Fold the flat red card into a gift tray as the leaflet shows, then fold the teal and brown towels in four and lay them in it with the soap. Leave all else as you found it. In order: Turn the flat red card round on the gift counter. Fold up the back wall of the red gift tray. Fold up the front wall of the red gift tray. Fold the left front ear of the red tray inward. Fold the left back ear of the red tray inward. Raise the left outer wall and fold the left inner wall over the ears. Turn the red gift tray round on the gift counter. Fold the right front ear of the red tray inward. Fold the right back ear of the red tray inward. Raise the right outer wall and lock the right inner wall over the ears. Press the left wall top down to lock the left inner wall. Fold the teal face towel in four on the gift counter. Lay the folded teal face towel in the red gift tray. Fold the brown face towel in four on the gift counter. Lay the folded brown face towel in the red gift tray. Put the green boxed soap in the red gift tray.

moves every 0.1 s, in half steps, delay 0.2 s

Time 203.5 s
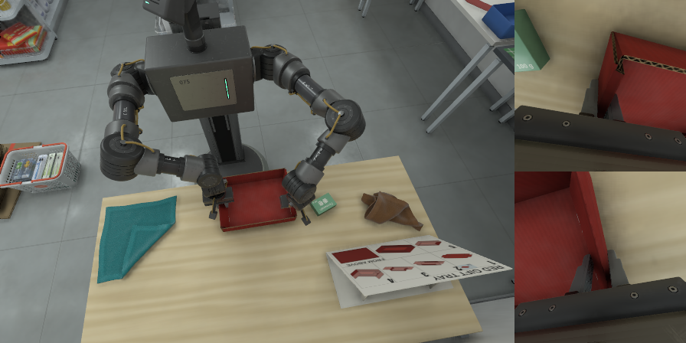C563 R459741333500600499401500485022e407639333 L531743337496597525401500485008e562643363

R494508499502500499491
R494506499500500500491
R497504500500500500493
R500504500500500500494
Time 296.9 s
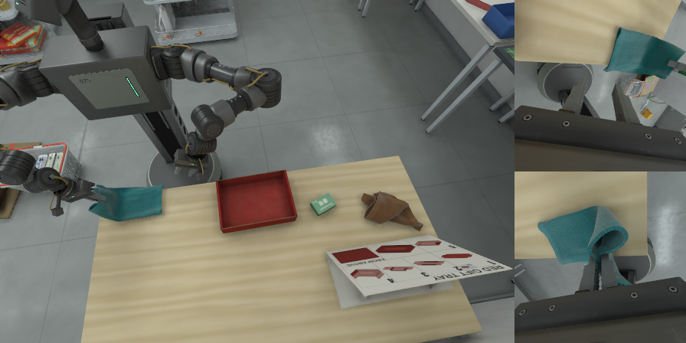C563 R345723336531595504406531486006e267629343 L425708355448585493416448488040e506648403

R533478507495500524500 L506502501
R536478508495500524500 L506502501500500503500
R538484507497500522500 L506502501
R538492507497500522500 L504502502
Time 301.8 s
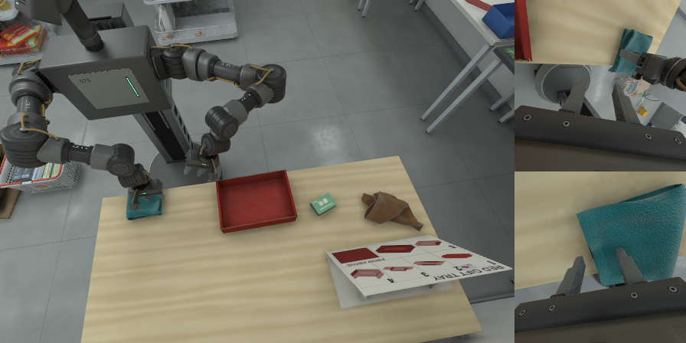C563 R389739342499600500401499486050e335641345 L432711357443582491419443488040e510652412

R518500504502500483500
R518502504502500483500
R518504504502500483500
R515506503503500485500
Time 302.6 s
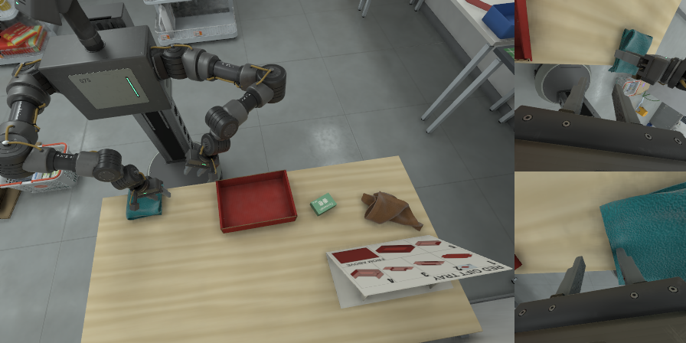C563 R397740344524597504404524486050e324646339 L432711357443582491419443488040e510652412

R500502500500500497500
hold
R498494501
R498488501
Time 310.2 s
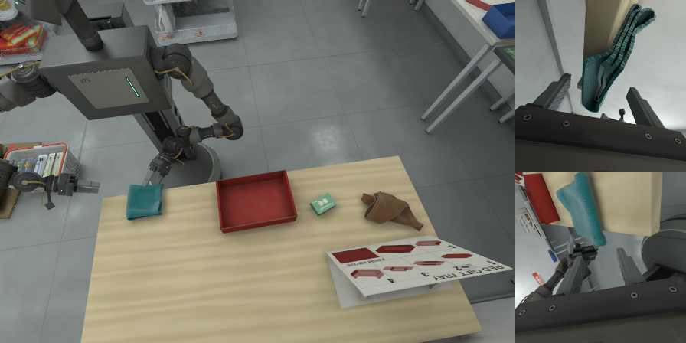C563 R332729350581558511443582492050e223664368 L374746356455519413503403477088e465740434

L498498494497500500500
L499500496
hold
hold
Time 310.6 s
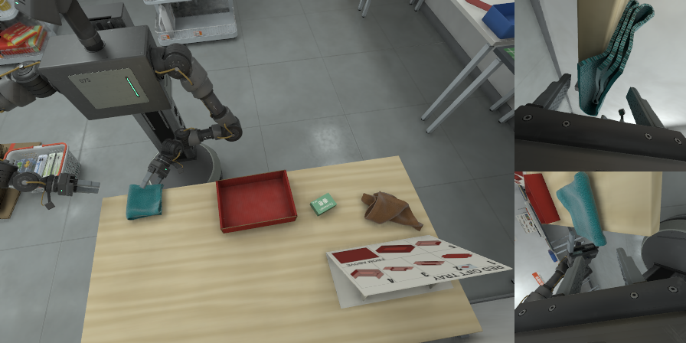C563 R332729350581558511443582492050e223664368 L374746355455517412503402479088e464741433

L501500502500500500493
hold
hold
hold
L500500500500500500493
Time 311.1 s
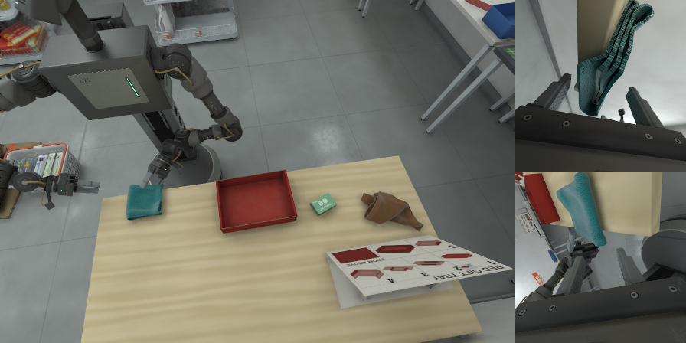C563 R332729350581558511443582492050e223664368 L374746354455517412503402480081e465741433

hold
L500500500500500500493
hold
L500500500500500500493
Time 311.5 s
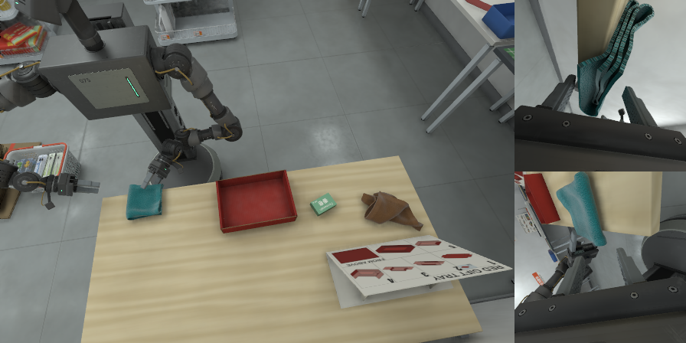C563 R332729350581558511443582492050e223664368 L374746354455517412503402480068e465741433

hold
L500500500500500500493
hold
L500500500500500500493
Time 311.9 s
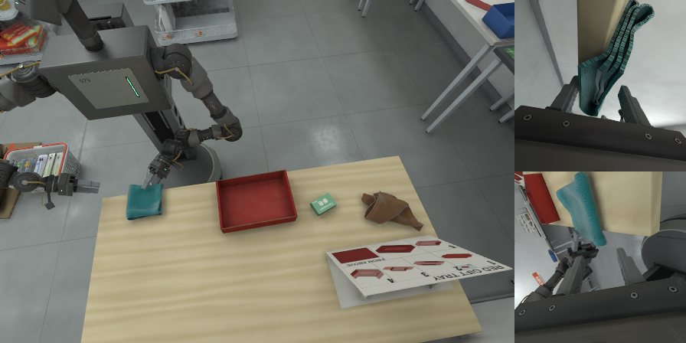C563 R332729350581558511443582492050e223664368 L374746354455517412503402480053e464741433

hold
L500498500500500500493
hold
L500498500500500500493
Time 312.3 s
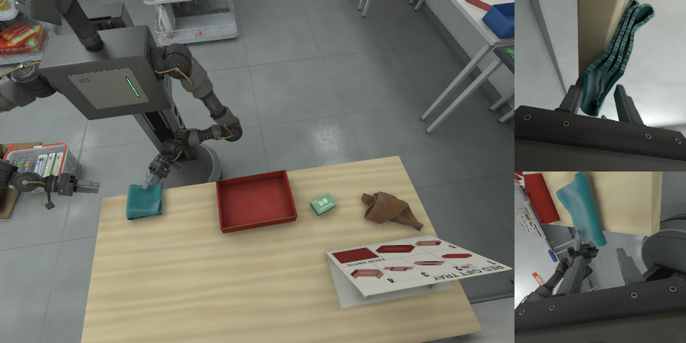C563 R332729350581558511443582492050e223664368 L374746355455517412503402479041e464741433

hold
L500498497500500500493
hold
L500498497498500501493
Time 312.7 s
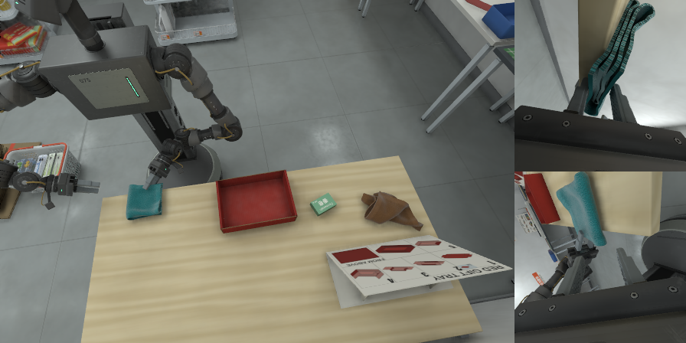C563 R332728350581558511443582492050e223664368 L374746355455518412502402479028e465741433

L500498497
L500496497497500500493
hold
L501496494498498501493
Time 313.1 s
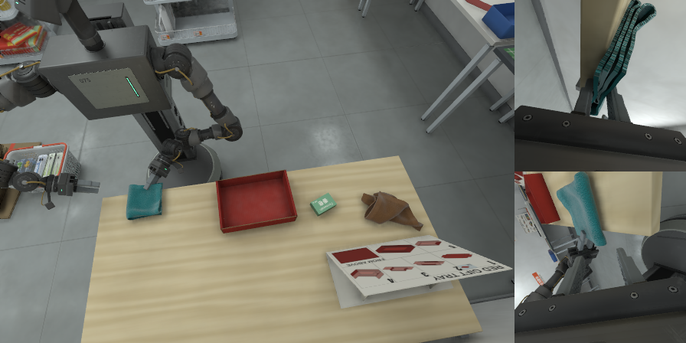C563 R332728350581558511443582492050e223664368 L374746355455518413502402479017e465741433

hold
L501496494498500501495
hold
hold
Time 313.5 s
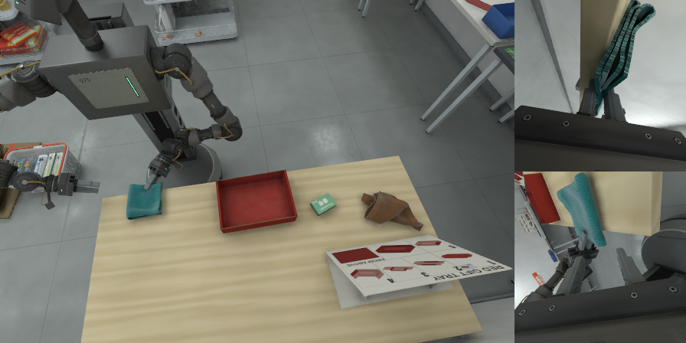C563 R332728351581558511443582492050e223664368 L374746355455518412503402479011e464741433

hold
L501496494500498500496
L501494494503498500500
R500500500 L501492494508500501500
L499488496511500502500
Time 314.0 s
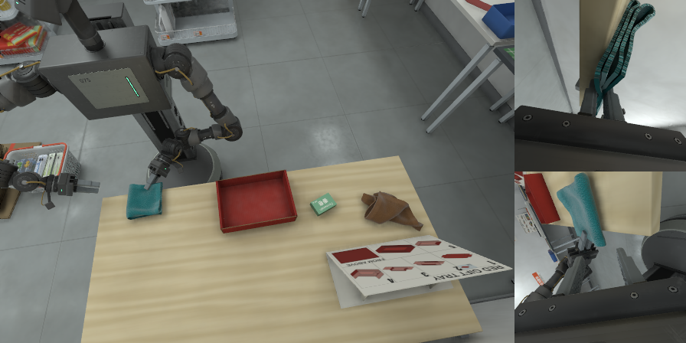C563 R332728351581558511443582492050e223664368 L374746355455519413503403478011e465741433

L499484496517500502500
L499482496522500503500e503492468
L501478494528500504500e506486455
L501476494529500505500e509480446
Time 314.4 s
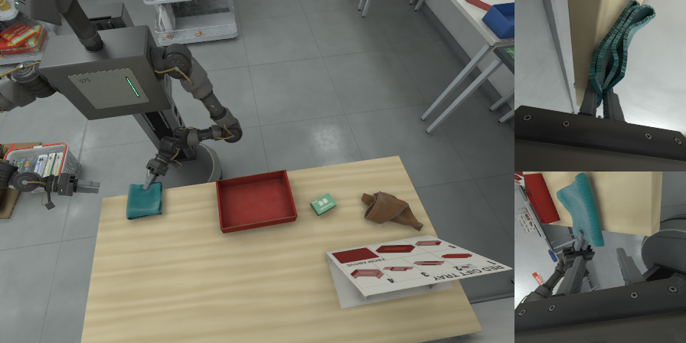C563 R332728350581558511443582492050e223664368 L374743354455527415504405468010e464740430

L501472494532500506500e518468431
L501474494529500505500e533448412
L501478494524502505500e543428404
L499482496518502504500e547414404
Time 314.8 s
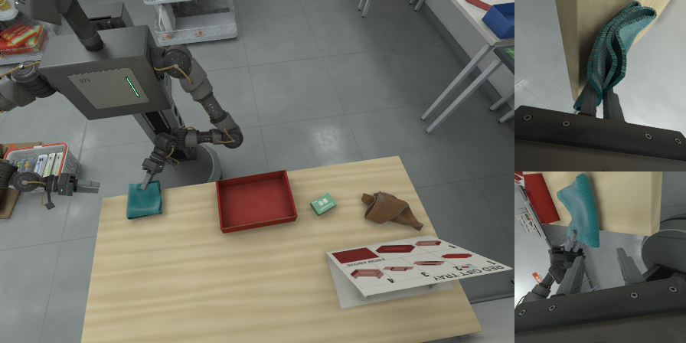C563 R332729351581558511443582492050e223664368 L374737353454544423508416446010e468733414

L493484498515502503500e544382383
L496486498515502503500e539342362
L493488500515502503500e520314359
L503494500516500501500e493296365
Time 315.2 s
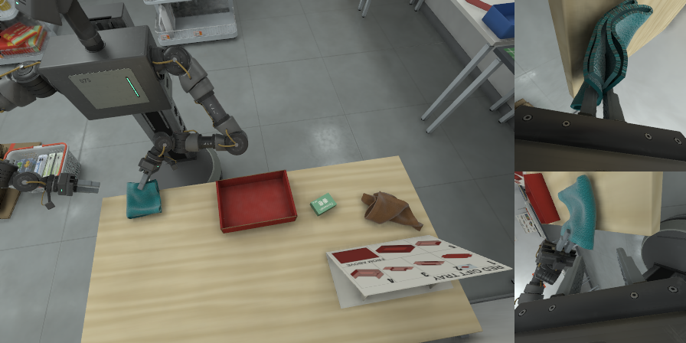C563 R332728351581558511443582492050e223664368 L373733351452551429510423437010e476711391

L506496498516500501500
L508498497516500501500
L510492493516500501500
L510484487521500501500e440330458
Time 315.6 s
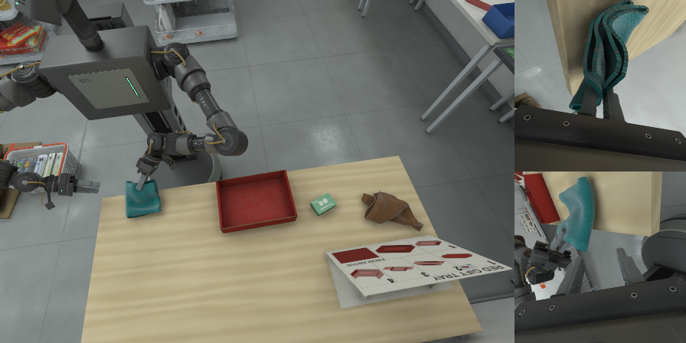C563 R332729350581558511443582492050e223664368 L373731350451556433511428431010e474682373

L509478483527500502500e457354480
L509476478530500503500e479390499
L506474478528500504500e501424512
L507472480528500504500e504438515
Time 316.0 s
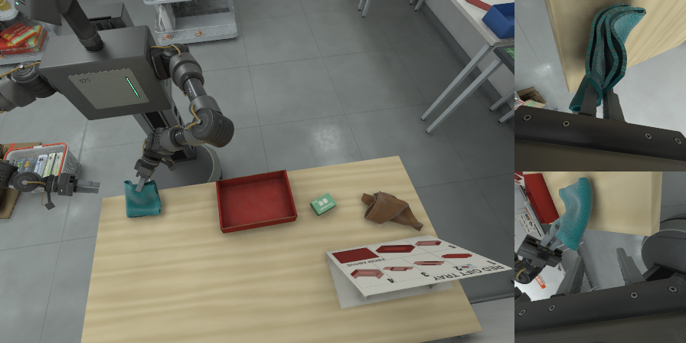C563 R332728350581558511443582492050e223664368 L375727347450565443512440421010e464649364

L507472480525500503500
L506470478524500505500
L505470481522498503500
L508468481521498504500
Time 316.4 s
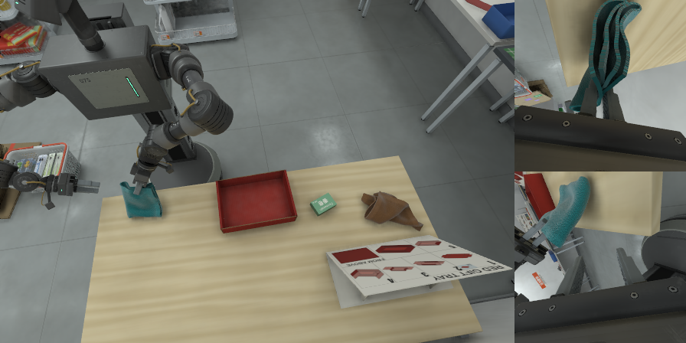C563 R332728350581558511443582492050e223664368 L377721342449574456513456411010e465635367

L508470481521500504500
L510470480521500504500
L510470480520498503500
L511470482518496504500
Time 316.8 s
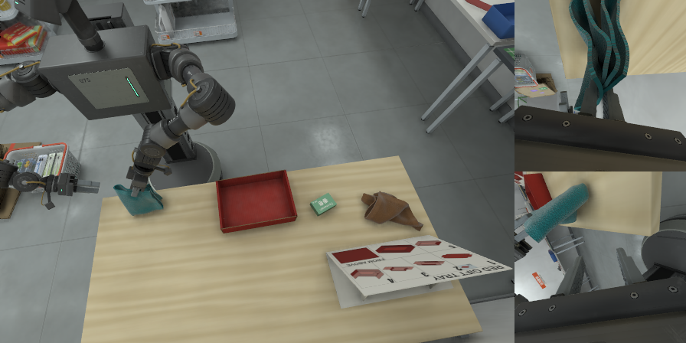C563 R332729350581558511443582492050e223664368 L378715338447579468515471405010e467628370

L511470482518498504497
L511474482515498503497e502482509
L511478484512498503497
L507482490510498503497
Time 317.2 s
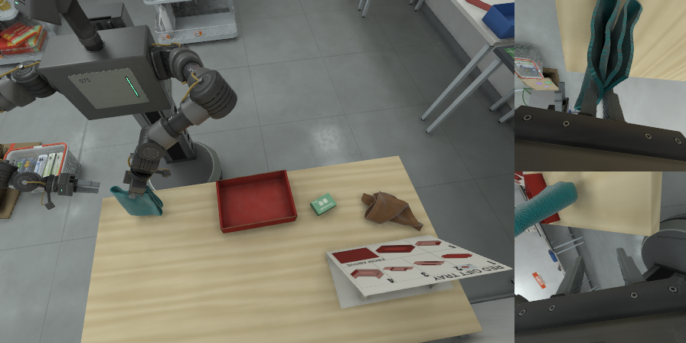C563 R332729350581558511443582492050e223664368 L380708334446581478517484403010e469624373

L506486491507498502497
L504492495504500499497
L502496496503500500497
L500498500500500500497
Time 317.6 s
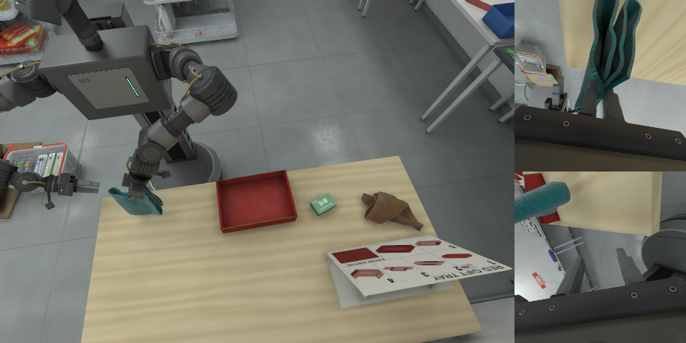C563 R332729350581558511443582492050e223664368 L382705331445582482518491402010e469621374

L500500500500500500497
L500500500500500500497
L500500500500500500497
L501500502500500500497
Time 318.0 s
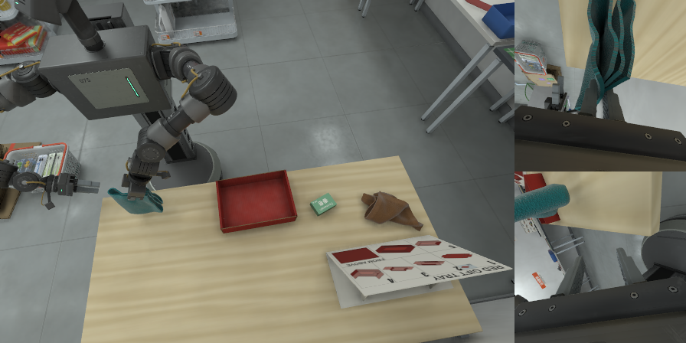C563 R332728350581558511443582492050e223664368 L382705331445582482518491402010e469621374

L501500502500500500497
L500500500500500500497
hold
hold
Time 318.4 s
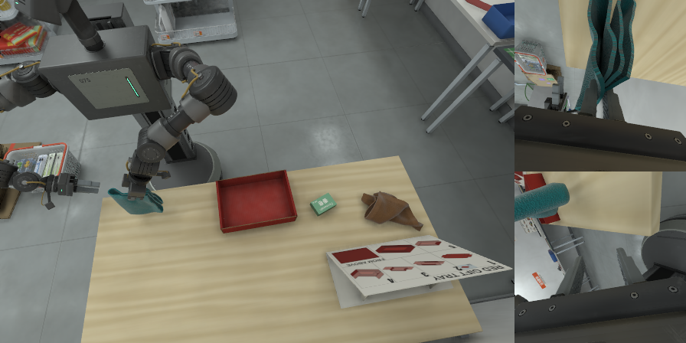C563 R332728350581558511443582492050e223664368 L382705331445582482518491402010e469622374

L500498500501500502497
hold
L501500502500500500497
L501500502502500499497
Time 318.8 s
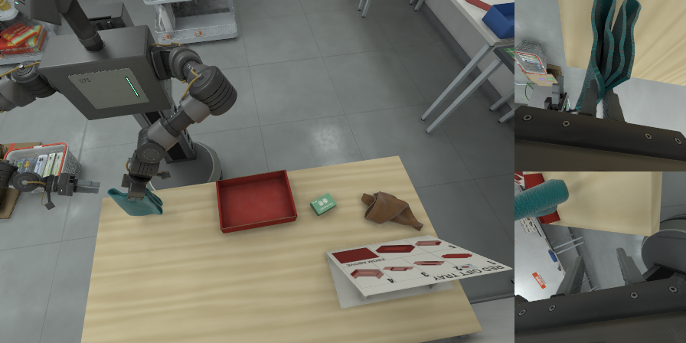C563 R332729350581558511443582492050e223664368 L382705331445581482518491402010e469622374

hold
L500500500500500500497
L498500501500500500497
hold
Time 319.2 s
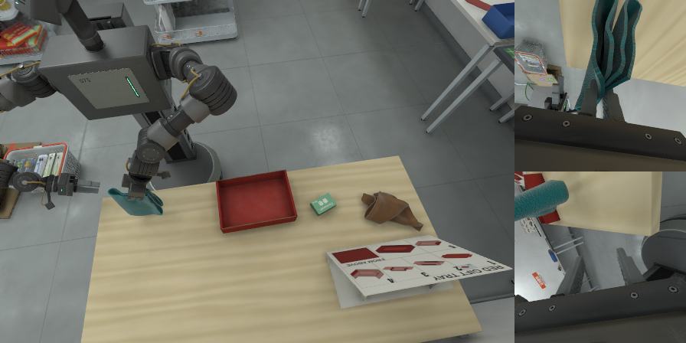C563 R332729350581558511443582492050e223664368 L382705331445582483518491402010e469622374

hold
hold
L500500500500500500497
L500500500500500500497
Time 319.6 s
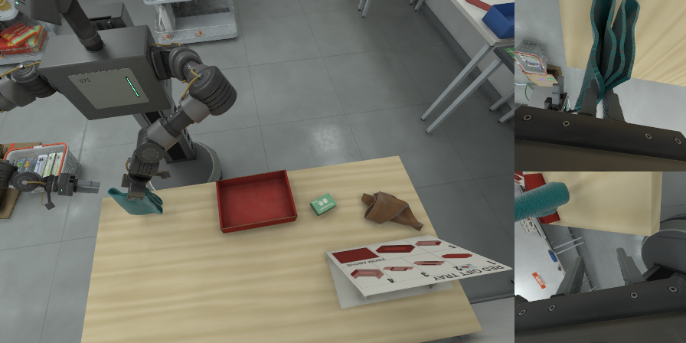C563 R332729350581558511443582492050e223664368 L382705331445582483518491402010e469622374

hold
hold
hold
hold
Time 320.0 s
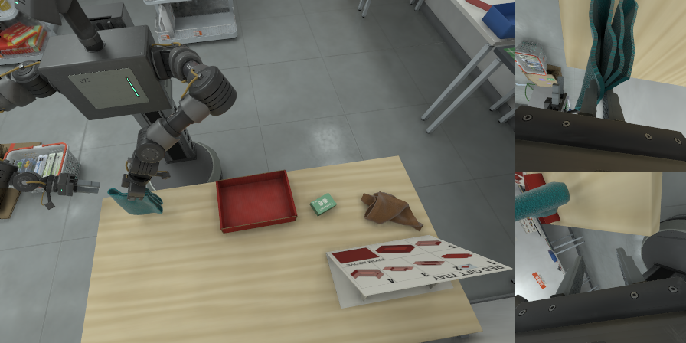C563 R332729350581558511443582492050e223664368 L382705331445582483518491402010e469622374

hold
hold
hold
L503498500
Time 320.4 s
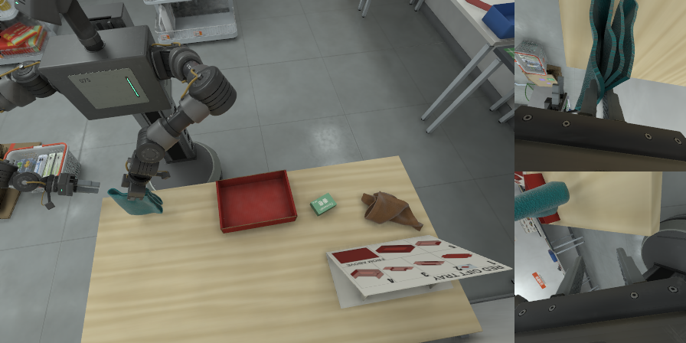C563 R332729350581558511443582492050e223664368 L382705331445582483518491402010e469622374

L506496501501498502500
L510494500501496502500
L513490500500496500497
L517488499502494499497
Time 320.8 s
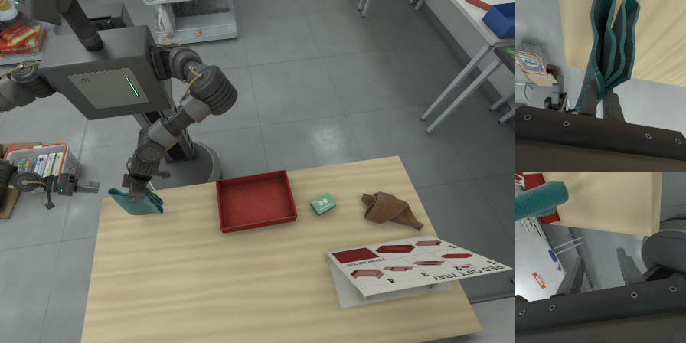C563 R332729350581558511443582492050e223664368 L383704331445582482519492402010e469622374

L522484499502492499497
L529482498503492500497
L534480499503490500497
L539476498502488499497
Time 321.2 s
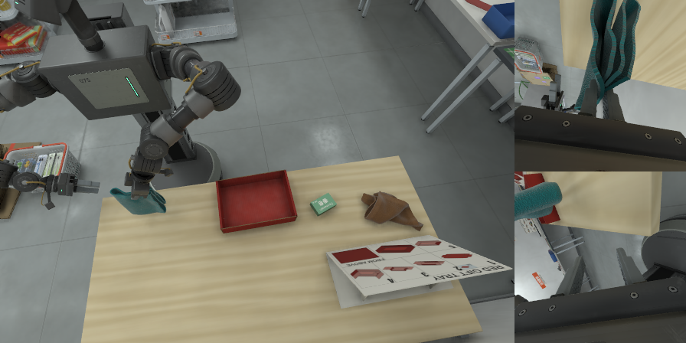C563 R332729350581558511443582492050e223664368 L387702330446582480523492403010e472620376

L540474500502488499497e523480530
L546474500503486500497e525482533
L550476500503482500497e529486535
L557478499502480499497e533488537
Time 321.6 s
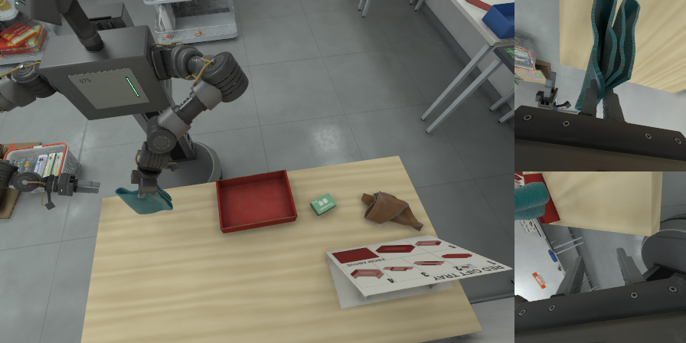C563 R332729350581558511443582492050e223664368 L395697330448583477531493405010e477617382

L564480501502480499497e536492541
L568484503503478500497e538496544
L569490505503476500497e540500545
L572492505502476499497e538500546
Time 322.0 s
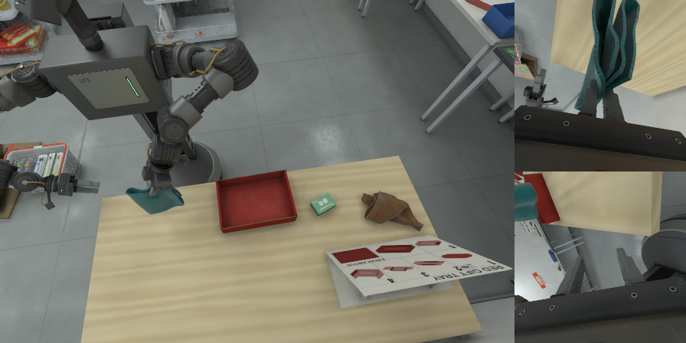C563 R332728350581558511443582492050e223664368 L408692330452583471545495411010e484615390

L573492507500476500497
L573492507500474500497e542520546
L573494507501472502497e541524544
L574496509501472502497
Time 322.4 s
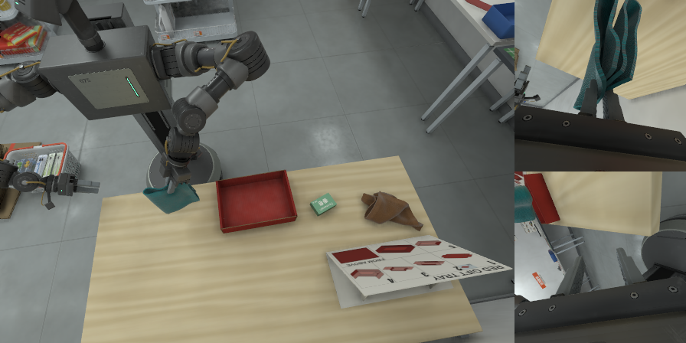C563 R332729350581558511443582492050e223664368 L423690331458583464560495420010e493615400

L574494509500472500497
L574494509500472500497
L576494510500472500497
L576496510502472499497e529528541
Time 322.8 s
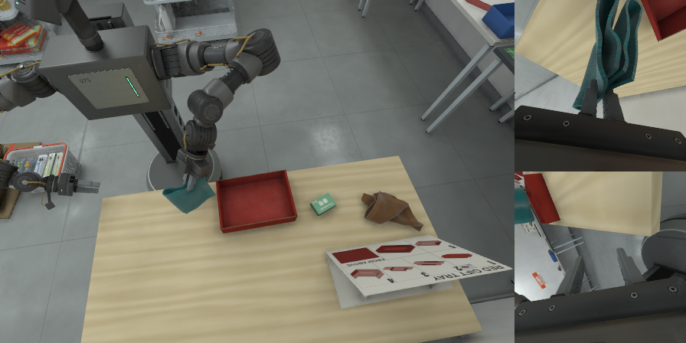C563 R332729350581558511443582492050e223664368 L441689333466583455577496436010e503621412

L576496510502472499497e525526539
L576498510500472500497e520520540
L576498510499472498497e519514541
L574500511499474498497e516516538
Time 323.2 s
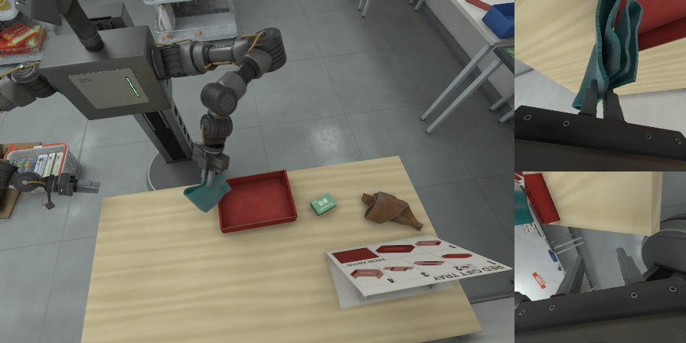C563 R332729350581558511443582492050e223664368 L456689334475583451587497450010e507625419

L574500511500474500497e515516536
L576500510500476500497e513518533
L576502510500476500497
L573504513502476499497
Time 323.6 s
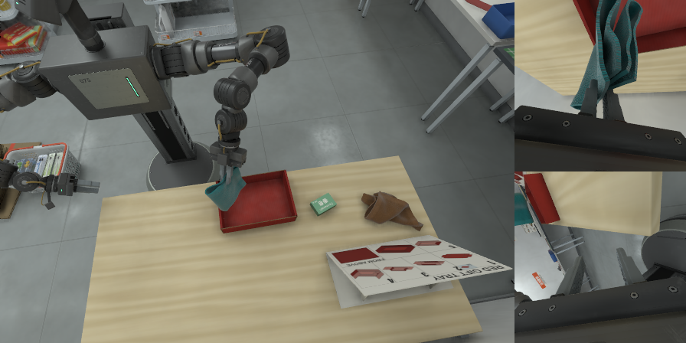C563 R332728350581558511443582492050e223664368 L474688337486583446595497470010e512630429

L573504513502474499497e513528523
L571506511500476500497e511528522
L568508511500476500500e510522523
L564508511499478498500e506514521
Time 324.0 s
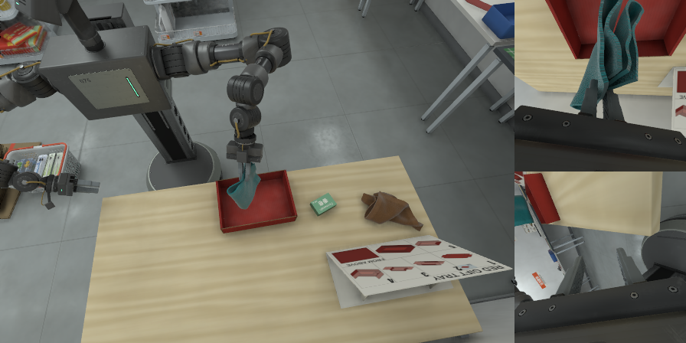C563 R332728350581558511443582492050e222664368 L487689339494583445599497485010e514634433

L557508512499480498500
L553506510500482500500
L548504506500484500500
L543506507500486500500
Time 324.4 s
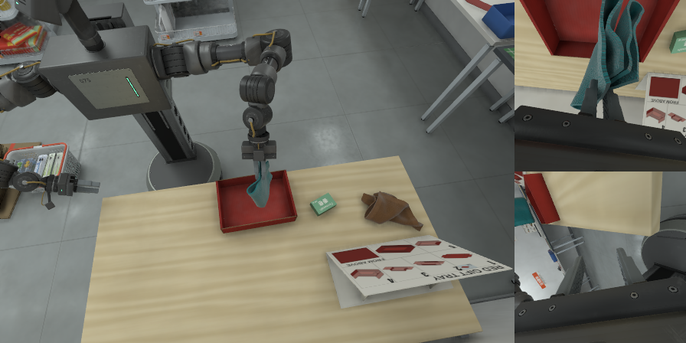C563 R332729350581558511443582492050e223664368 L501691341503583444600497500010e515638438

L538506507502488499500
L532504506500488497500
L526504505499490498500
L521504504500492500500
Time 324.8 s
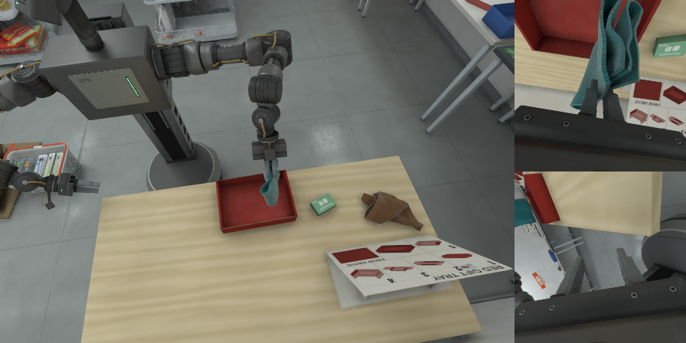C563 R332728350581558511443582492050e223664368 L510692342508583445600496509010e516640439

L515502503500494500500
L510500503
L507500502
L503500500500498500500
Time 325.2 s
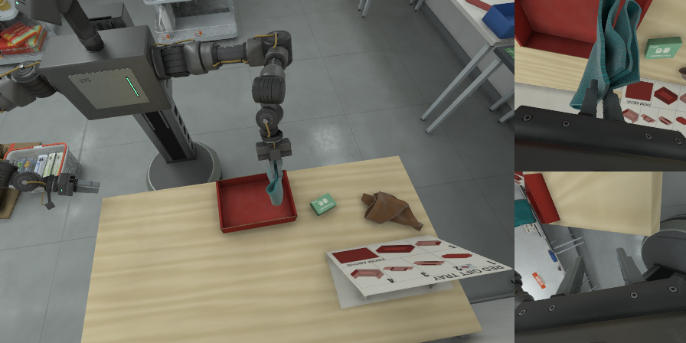C563 R332728350581558511443582492050e223664368 L514693343511583445599496514010e516641440

hold
hold
hold
hold
